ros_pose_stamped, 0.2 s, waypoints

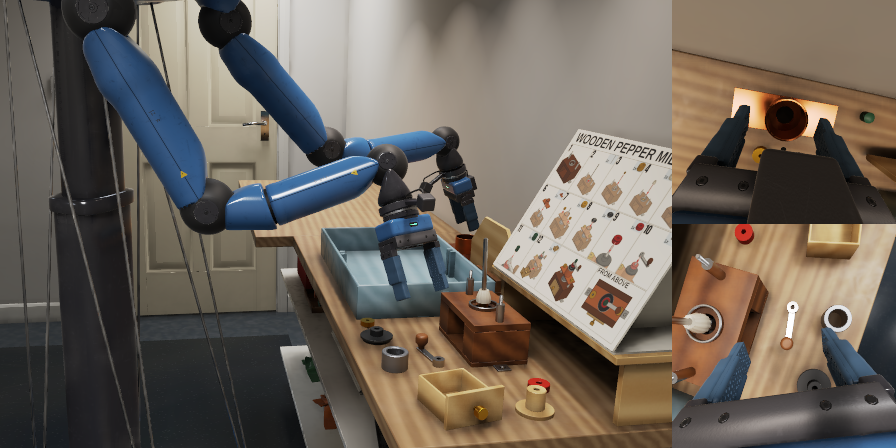R 597 -65 114, 38 -24 -89, -55 -84 -1, 82. L 568 615 83, 29 18 -94, 52 -86 0, 76. Base. Camera 837 -1233 505, -31 92 -23, 94 33 2
right_pose: {position: {x: 0.5974, y: -0.0649, z: 0.1141}, orientation: {x: 0.932, y: -0.277, z: 0.225, w: 0.064}}
right_gripper: {position: 0.0816}
left_pose: {position: {x: 0.5683, y: 0.6152, z: 0.0828}, orientation: {x: -0.949, y: -0.265, z: -0.166, w: 0.047}}
left_gripper: {position: 0.0756}
base: {forward: 0.0000, left: 0.0000, turn_left: 0.000}

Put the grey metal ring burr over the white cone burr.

right_pose: {position: {x: 0.5857, y: -0.1103, z: 0.0837}, orientation: {x: 0.929, y: -0.294, z: 0.214, w: 0.066}}
right_gripper: {position: 0.0836}
left_pose: {position: {x: 0.5686, y: 0.6152, z: 0.0825}, orientation: {x: -0.949, y: -0.265, z: -0.166, w: 0.047}}
